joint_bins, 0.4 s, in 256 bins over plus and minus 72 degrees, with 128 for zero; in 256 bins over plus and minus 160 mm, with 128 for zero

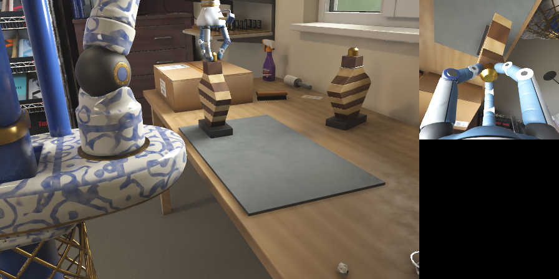R joints -41 25 3 85 -1 71 -128, 420 332 268, -1 0 -100, -99 15 0, 25, tips 0 -21 147, 18 9 147, -17 11 147. Torso joints 492. Base. Camera 28 -791 431, 29 89 -36, 94 -33 -4

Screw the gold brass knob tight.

118 129 114 128 133 128 213 17 128 131 125 125 126 125 132 126 125 128 128 128 128
